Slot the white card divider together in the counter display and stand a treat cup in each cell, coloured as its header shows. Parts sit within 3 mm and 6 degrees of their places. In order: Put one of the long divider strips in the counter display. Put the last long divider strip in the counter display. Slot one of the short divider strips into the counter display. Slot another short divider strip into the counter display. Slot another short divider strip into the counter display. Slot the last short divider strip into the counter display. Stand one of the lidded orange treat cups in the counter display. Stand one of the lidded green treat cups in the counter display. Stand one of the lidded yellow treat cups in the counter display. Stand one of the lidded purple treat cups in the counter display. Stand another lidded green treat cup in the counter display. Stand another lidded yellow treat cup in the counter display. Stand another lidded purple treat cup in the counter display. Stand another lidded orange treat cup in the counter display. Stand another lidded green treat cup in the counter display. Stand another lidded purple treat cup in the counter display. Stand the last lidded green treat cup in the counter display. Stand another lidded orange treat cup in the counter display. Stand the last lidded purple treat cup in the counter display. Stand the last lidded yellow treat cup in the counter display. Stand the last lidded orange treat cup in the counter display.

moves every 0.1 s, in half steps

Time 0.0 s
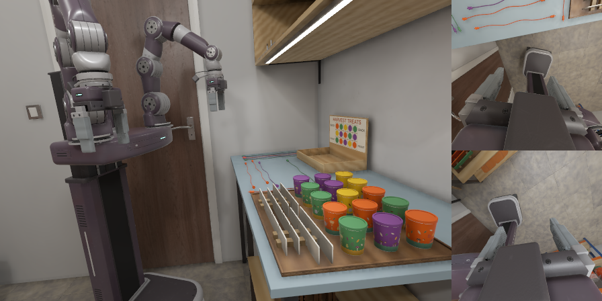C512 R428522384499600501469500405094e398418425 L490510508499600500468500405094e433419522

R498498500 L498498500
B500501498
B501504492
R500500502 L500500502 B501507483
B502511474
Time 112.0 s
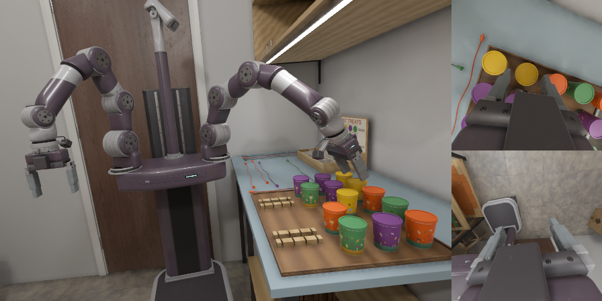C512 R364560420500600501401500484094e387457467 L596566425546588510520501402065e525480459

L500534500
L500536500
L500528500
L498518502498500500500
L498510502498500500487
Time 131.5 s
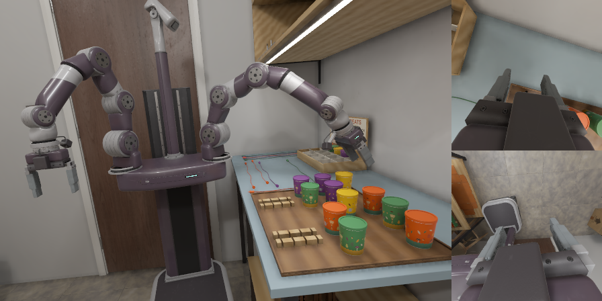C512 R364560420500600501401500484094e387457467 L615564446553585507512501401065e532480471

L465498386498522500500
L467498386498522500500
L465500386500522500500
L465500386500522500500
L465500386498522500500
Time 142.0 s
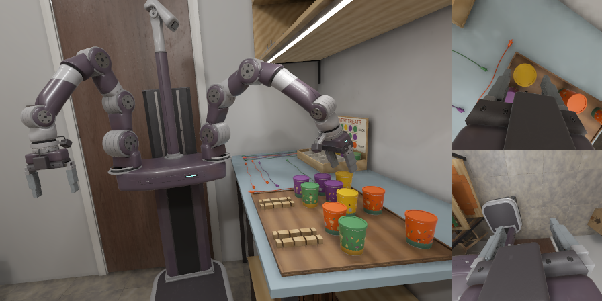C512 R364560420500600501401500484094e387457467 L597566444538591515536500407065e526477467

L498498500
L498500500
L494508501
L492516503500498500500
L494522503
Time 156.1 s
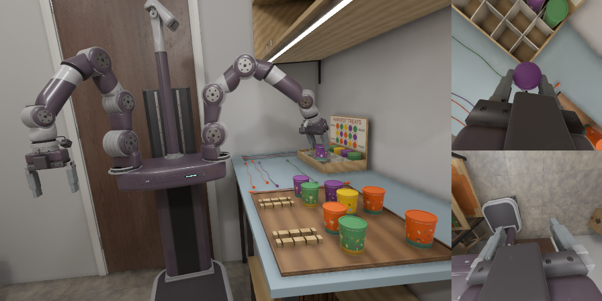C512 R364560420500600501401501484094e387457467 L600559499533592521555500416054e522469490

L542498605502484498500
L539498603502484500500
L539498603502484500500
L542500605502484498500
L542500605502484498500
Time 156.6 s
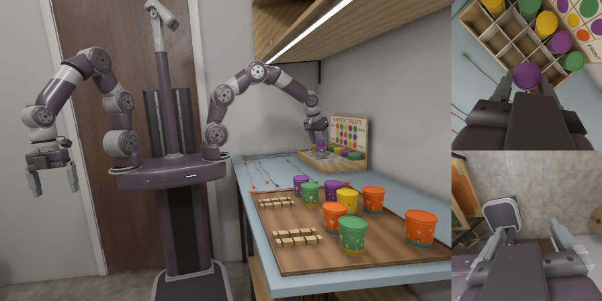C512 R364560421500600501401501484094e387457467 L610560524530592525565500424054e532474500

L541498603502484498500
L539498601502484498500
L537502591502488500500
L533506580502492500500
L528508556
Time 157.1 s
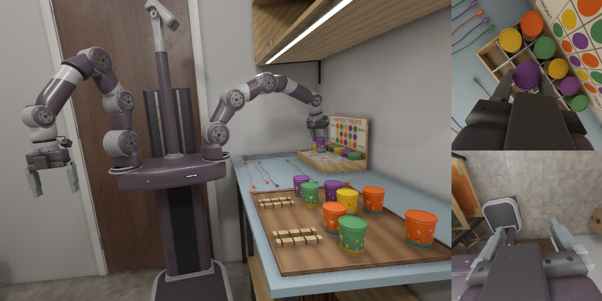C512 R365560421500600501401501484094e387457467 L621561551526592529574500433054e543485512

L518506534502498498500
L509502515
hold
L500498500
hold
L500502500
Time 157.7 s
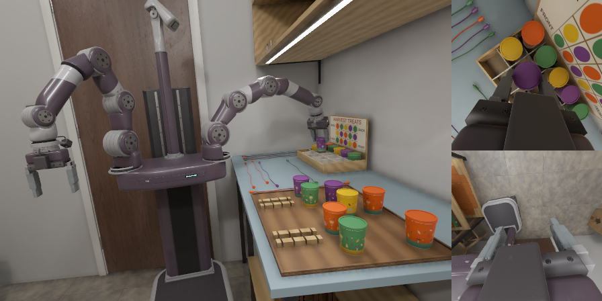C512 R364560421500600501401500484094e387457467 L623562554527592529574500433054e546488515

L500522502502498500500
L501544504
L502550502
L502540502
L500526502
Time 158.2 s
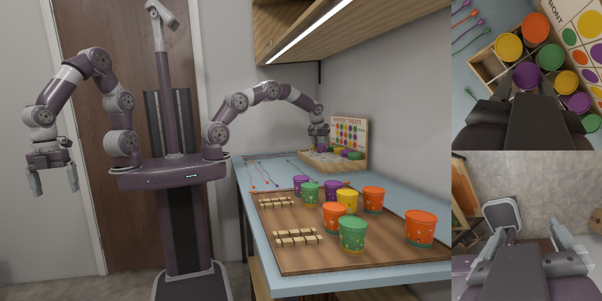C512 R365560421500600501401500484094e387457467 L624572555526592530575500434054e548493516

L498514502
L498508500
L500506498500500500506
L500502498
hold
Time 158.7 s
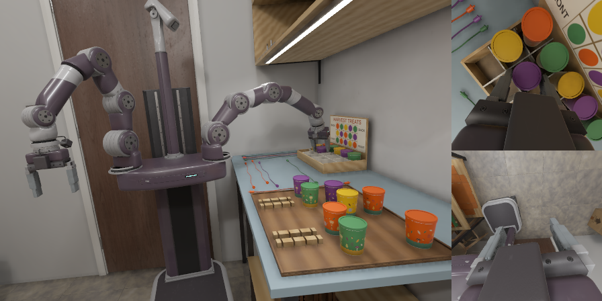C512 R364560421500600501401500484094e387457467 L624575555526592530575500434060e549495516

L498498500
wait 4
L498498498
L497498496
hold
hold
hold
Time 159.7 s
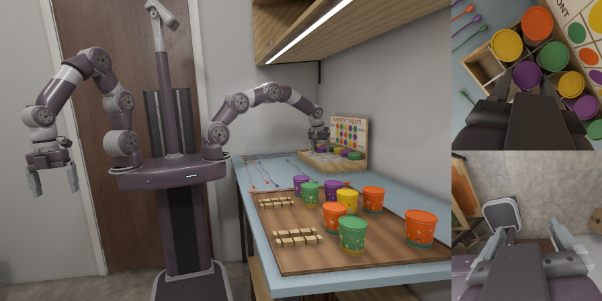C512 R364560421500600501401500484094e387457467 L624575555526592530575500434060e549495516

L488468486
L475440470
L467438447500506500500
L463456425500512500500
L462476405500516500500
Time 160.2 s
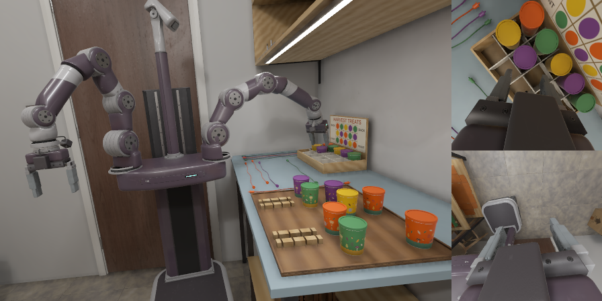C512 R364560421500600501401500484094e387457467 L618564545528591529572500431060e541483510

L460492393500520500500
L459498389498522502500
L457500389498522502500
L457500389498522502500
L459500389498522500505
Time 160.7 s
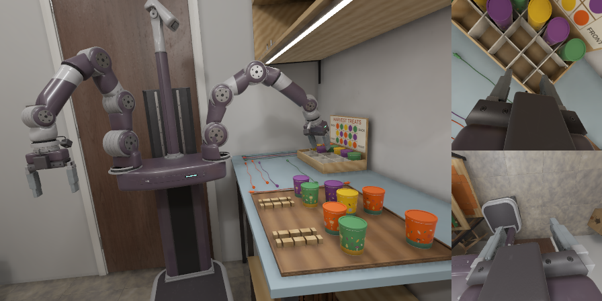C512 R364560421500600501401500484094e387457467 L608563516533591524557500418060e530474497

L459500387498520500500
L457500387498520502500
L457500389498522502500
L457500389498522502500
L459500389498522500500
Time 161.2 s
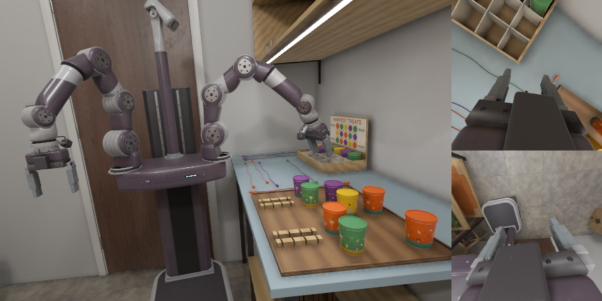C512 R364560420500600501401500484094e387457467 L597563487537591517541501409065e521470487

L459502387498522500500
L457500387498522500500
L457500387498522502500
L457500389498522502500
L457502389498522500500
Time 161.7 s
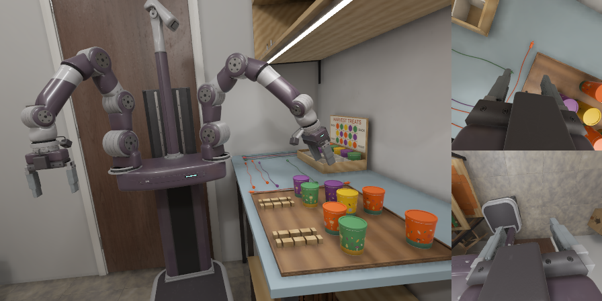C512 R364560420500600501401500484094e387457467 L586564458539591510522501403065e515469478

L457502389498522500500
L457500389498522502500
L457500389498524502500
L457500389498524500500
L457500389498522500500
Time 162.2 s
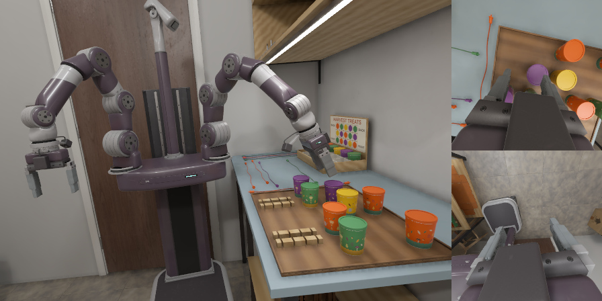C512 R364560420500600501401500484094e387457467 L576564429541591502502501400065e512471467

L457500389498522500500
L457500389498522500500
L457500389498522500500
L457500389498522500500
L458502393498520500500
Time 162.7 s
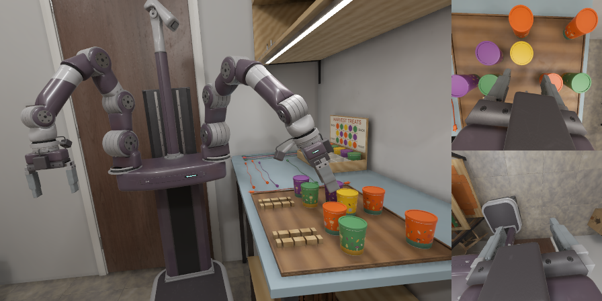C512 R364560420500600501401500484094e387457467 L565564399540591494483501401065e511477453

L463508413498514500500
L473512436
L484508466498504500500
L494502489
hold
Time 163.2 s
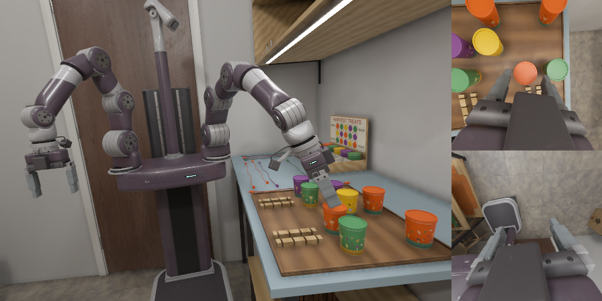C512 R364560420500600501401500484094e387457467 L559567385539591491476500403065e510482445

hold
hold
hold
L501498504
hold
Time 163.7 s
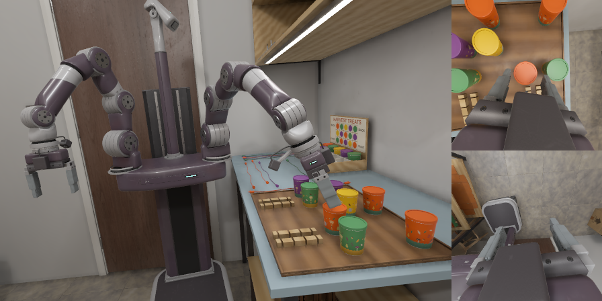C512 R364560420500600501401501484094e387457467 L560567385539591490476500403065e510482445

L501498504
hold
hold
L500516502502498500500
L503532504
L502536502
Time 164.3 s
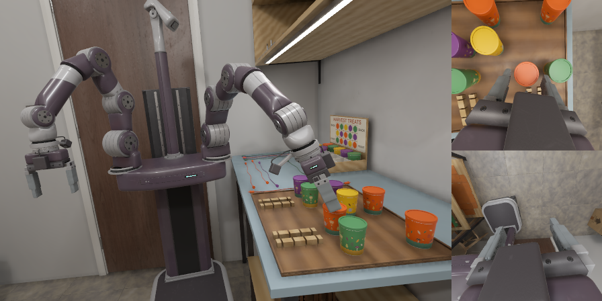C512 R364560420500600501401501484094e387457467 L560570385539592492477501403065e510484444

L500528502
L498518502
L498510502500500500487
hold
L500496502
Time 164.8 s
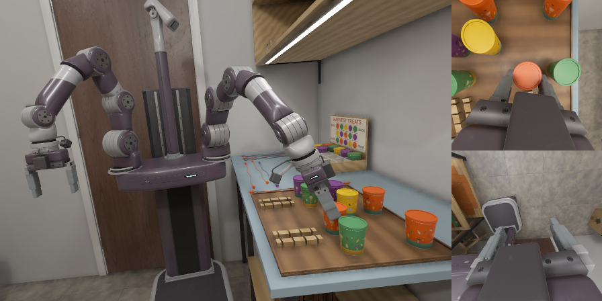C512 R364560420500600501401501484094e387457467 L560575385539592492477501403054e511486443

hold
hold
hold
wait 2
L498462500
L498426502
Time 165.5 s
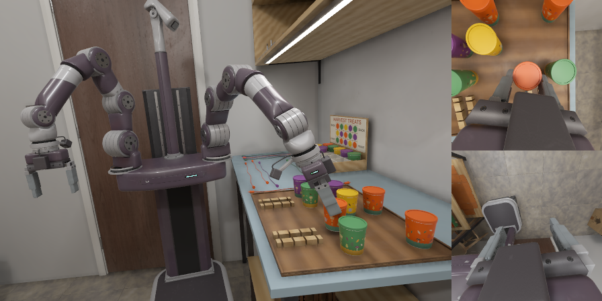C512 R364560420500600501401500484094e387457467 L560572385539592492477501403054e511484443

L501412508
L505418515500498500500
L513438532500494500500
L523460553500490500500
L531480576500486500500
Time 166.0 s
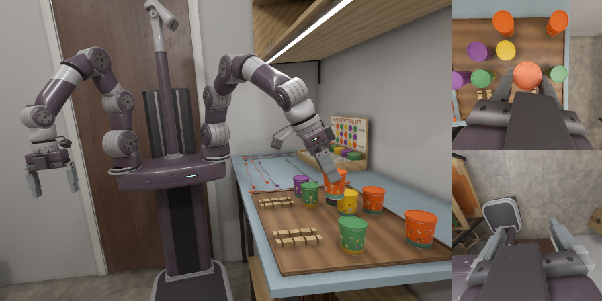C512 R364560420500600501401501484094e387457467 L563554392540591493481501402054e509475452

L538492595500482500500
L542498605500480500500
L544498606500480500500
L544498606502480500500
L542498607502480500500
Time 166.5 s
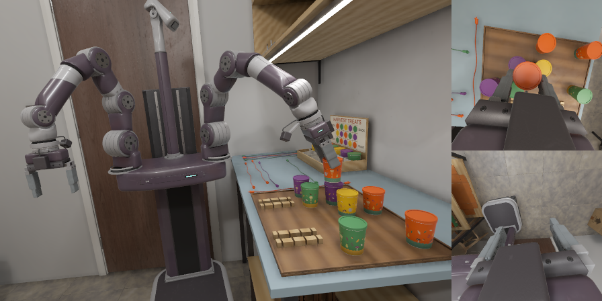C512 R364560420500600501401501484094e387457467 L574554418540592499498500400054e510469465

L542500607502480500500
L544500606500480500500
L542498609500480500500
L542498609502480500500
L542500609502480500500
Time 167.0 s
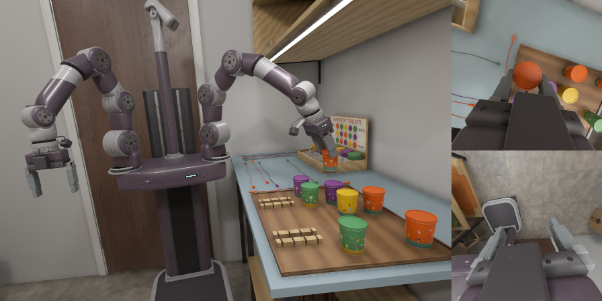C512 R364560420500600501401501484094e387457467 L586554449539592507517500402054e512467476

L544498606502480498500
L544498606502480498500
L542500607502480500500
L542502607502480500500
L542504607502480500500
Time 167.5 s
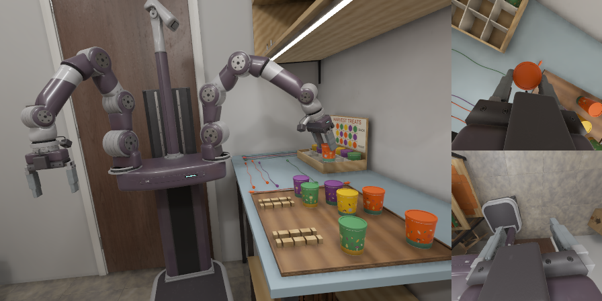C512 R364560420500600501401501484094e387457467 L596554474537592513533500406054e517467484

L542506607502480498500
L542508607502480498500
L542508607502480498500
L542508607502480500500
L542508607502480500500
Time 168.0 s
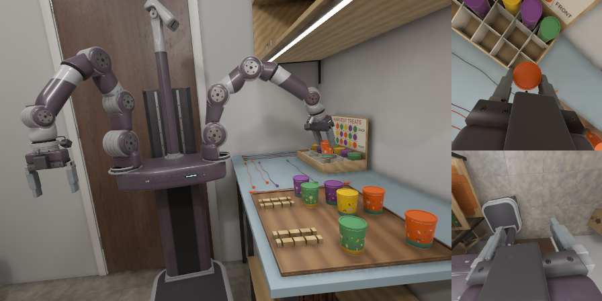C512 R364560421500600501401501484094e387457467 L608557505534592520551500414054e527471492

L542508607502480498500
L542508605502480498500
L541508603502482498500
L538510595502484500500
L536510581502488500500
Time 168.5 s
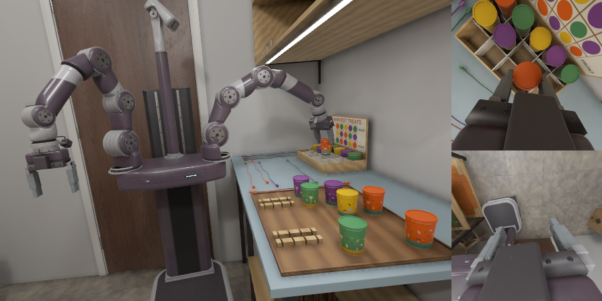C512 R364560421500600501401501484094e387457467 L619560532530592525564500423054e539479503

L530510558502494498500
L522508535
L511504516
hold
hold
hold
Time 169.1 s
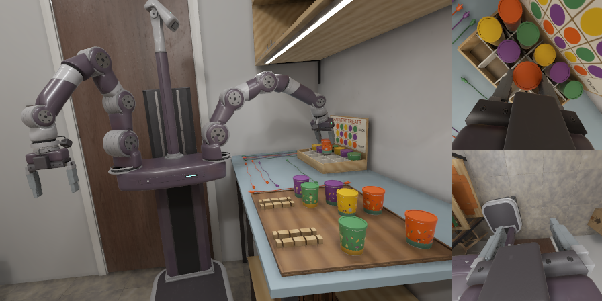C512 R364560421500600501401500484094e387457467 L623562538531592526565500424054e543484508

hold
hold
L497496496
hold
hold
hold
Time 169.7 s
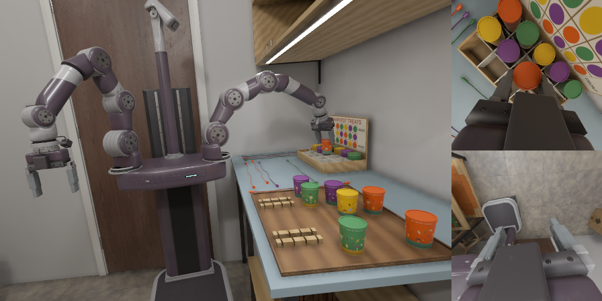C512 R364560421500600501401500484094e387457467 L623562538531591526565500424054e543484507

L501522504500498500500
L503546506
L503552506
L503540504500500500500
L500526502
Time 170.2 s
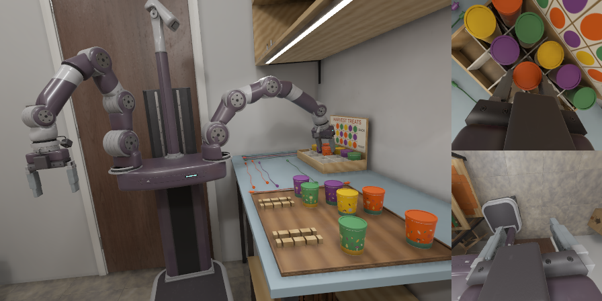C512 R365560421500600501401500484094e387457467 L624573539530592527566500425054e546489509

L498514500
L498508500
L500506500500500500506
L500504500
hold
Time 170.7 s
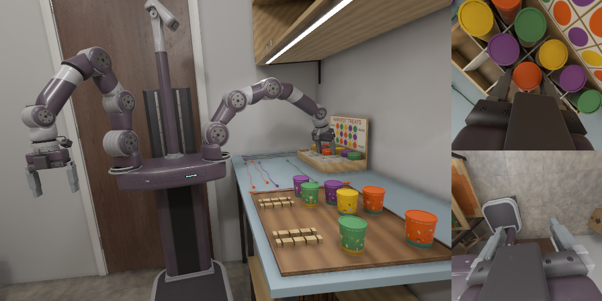C512 R364560421500600501401500484094e387457467 L624575539530592527566500425060e547491509

hold
L498496498
hold
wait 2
L486470490
L474442476
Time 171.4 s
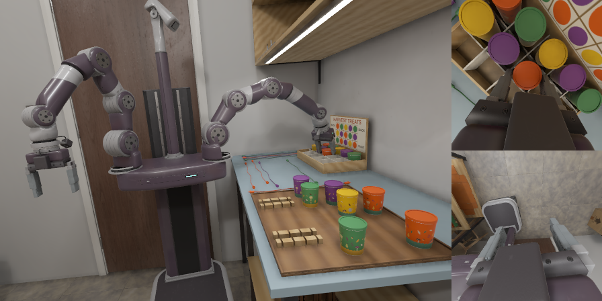C512 R365560421500600501401500484094e387457467 L624573539530592527566500425060e546489508

L466438453500506500500
L462454431500510500500
L463476413500516500500
L463492399500520500500
L462498393500522500500
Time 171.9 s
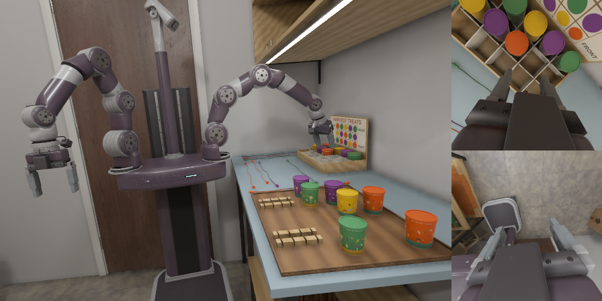C512 R364560421500600501401500484094e387457467 L615563520534591524558500418060e535477499

L462498393500524500500
L462500393498524500500
L462500393498522500505
L462500393498522498500
L462500393498524498500
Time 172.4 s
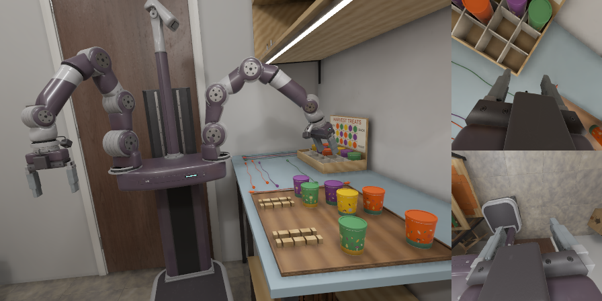C512 R364560420500600501401500484094e387457467 L605563492539591516540500408065e526472489

L460500393498524500500
L462500393500524500500
L462502391500524500500
L462500391498522500500
L460500393498522500500
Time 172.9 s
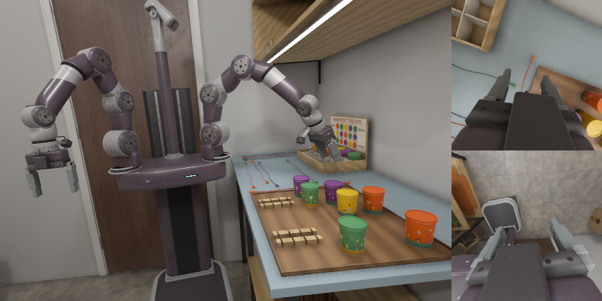C512 R364560420500600501401500484094e387457467 L595564464542590508520500402065e519471480

L460500393498524500500
L460500393498524498500
L462500393500524498500
L460500393500524500500
L460500393498524500500
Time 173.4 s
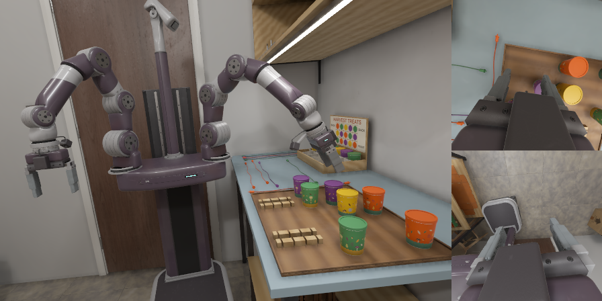C512 R364560420500600501401500484094e387457467 L586564436544590500499500400065e516472470

L460500393498524498500
L460502393498524500500
L460500393498524500500
L460498393500524498500
L460500395500522498500
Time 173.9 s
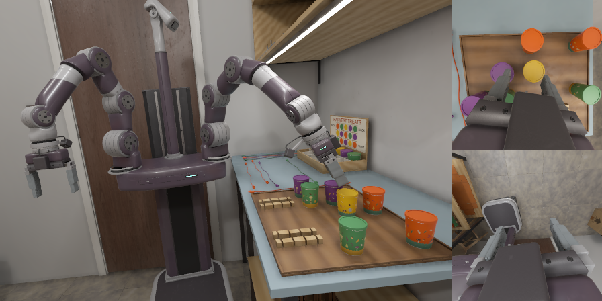C512 R364560420500600501401500484094e387457467 L576564408544589490478501403065e514475459

L460500395498522498500
L460500395498524500500
L460498395498524500500
L460500395500524498500
L461502399500522498500
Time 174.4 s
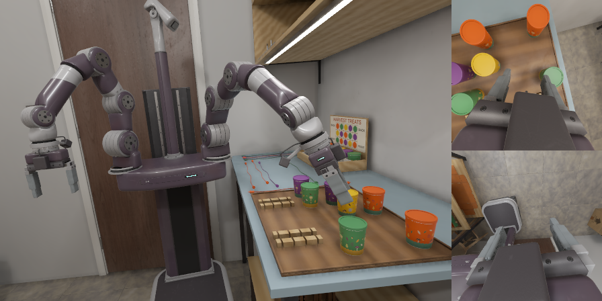C512 R364560420500600501401500484094e387457467 L566564380542589482458501409065e512483445

L466508416498514498500
L476510439
L487506468498502500500
L494502489
hold
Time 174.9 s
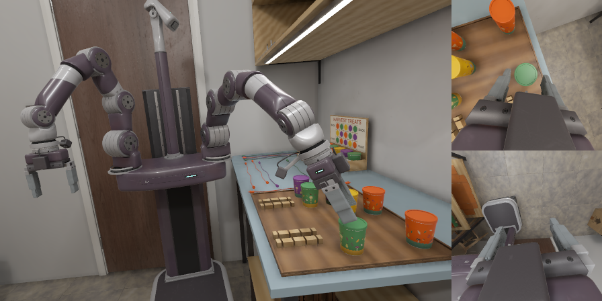C512 R364560420500600501401500484094e387457467 L561566366541589479453501412065e511489437

hold
hold
hold
L501498504
hold
hold
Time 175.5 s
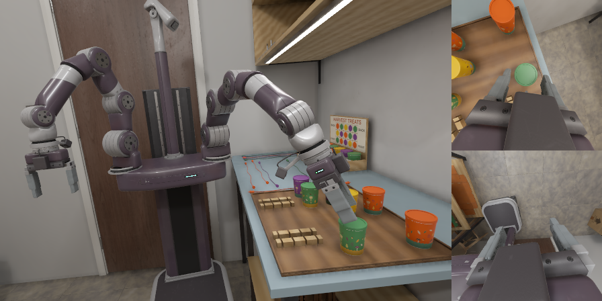C512 R364560420500600501401501484094e387457467 L561566366541589478453501412065e511489437

hold
L498516502
L501534504
L501538504
L500530502498502500500
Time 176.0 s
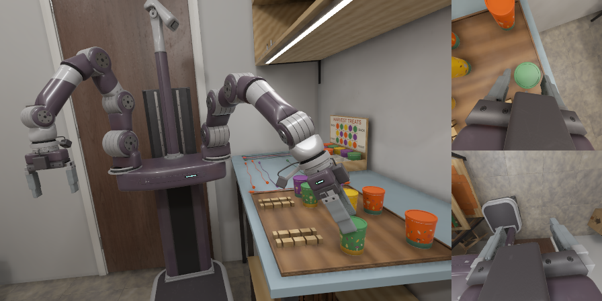C512 R364560420500600501401500484094e387457467 L561573366541589478453501412065e512492436

L498518500
L498508502500500500487
hold
hold
L500496502
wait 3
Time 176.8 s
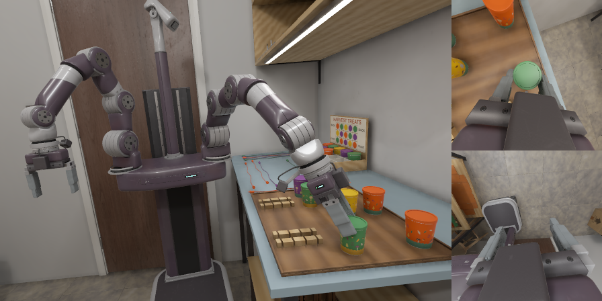C512 R364560420500600501401500484094e387457467 L561575366541589478452500412054e512493435

L498462502
L498426502
L501410506
L504418513500498500500
L513438532500492500500
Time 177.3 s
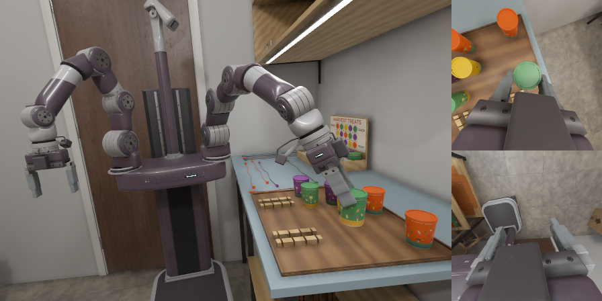C512 R364560420500600501401501484094e387457467 L561557368541589478453500412054e511485439

L523460555500486500500
L533480580500482500500
L538492597500478500500
L542498607500474500500
L544498608500474500500
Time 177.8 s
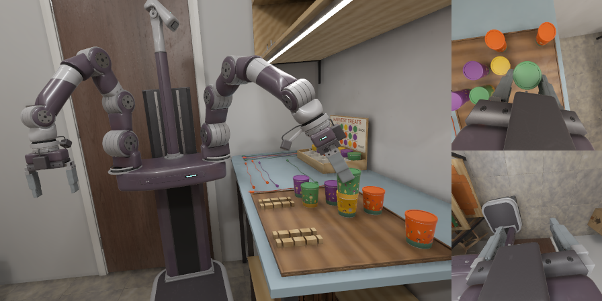C512 R364560420500600501401501484094e387457467 L571553391544588486471500404054e511476452

L544498608500476500500
L543500611502474500500
L543500611502474500500
L543500611502474500500
L544498608502474500500
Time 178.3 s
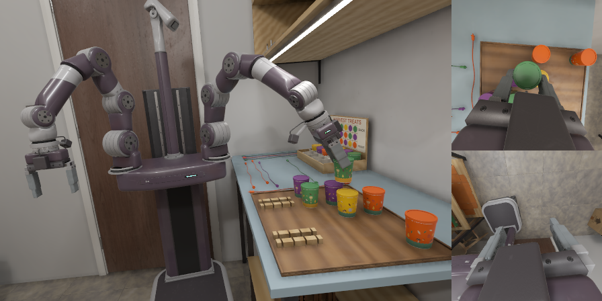C512 R364560420500600501401501484094e387457467 L582554420546589497493500400054e513471465

L542498609500474500500
L543500611500474500500
L543500611502474500500
L542500609502476500500
L542500609502476500500
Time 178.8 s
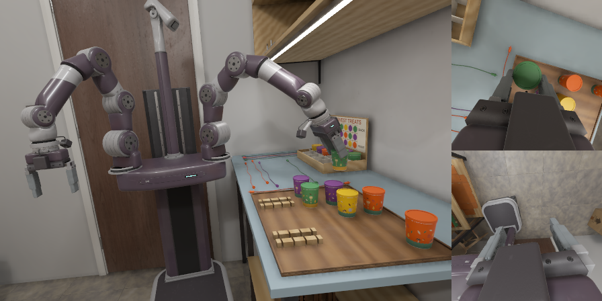C512 R364560420500600501401501484094e387457467 L593554446546589506513500401054e516469475

L543502611502474500500
L543504611502474500500
L542506609500474498500
L542506609500474498500
L540506609502474500500
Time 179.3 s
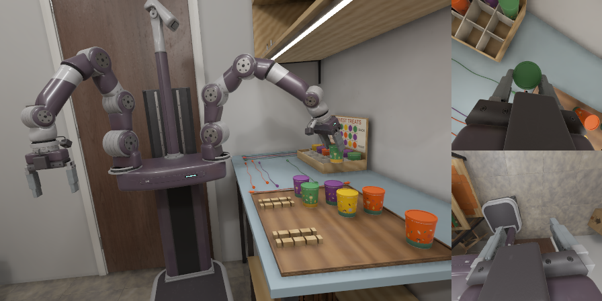C512 R364560420500600501401501484094e387457467 L605556477542589517538499408054e522470483

L540508609502474500500
L542508609502474498500
L542508609502476498500
L540508609502476500500
L540508607502476500500
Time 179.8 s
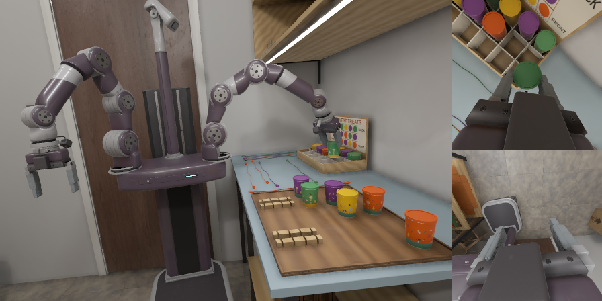C512 R364560421500600501401501484094e387457467 L616559506537589527558500419054e532475491

L538510597502478498500
L536510583502484498500
L528510560
L520508537502496498500
L511504516
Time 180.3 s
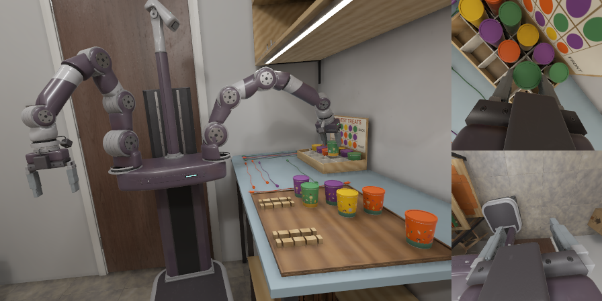C512 R364560421500600501401500484094e387457467 L623562522534589531566500425054e541481498

hold
L500496500
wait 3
L498496498
hold
hold
L498498498
hold
hold
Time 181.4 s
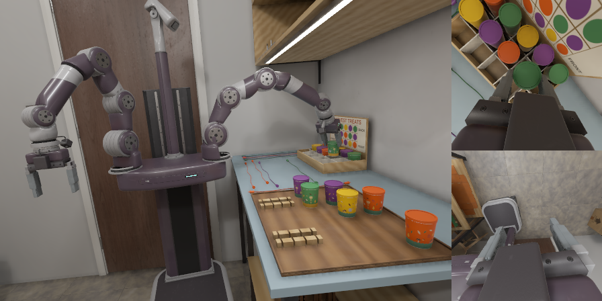C512 R364560421500600501401500484094e387457467 L624562522535589531566500425054e541482498

L500522502
L501546506
L501550506
L501540504
L500528502
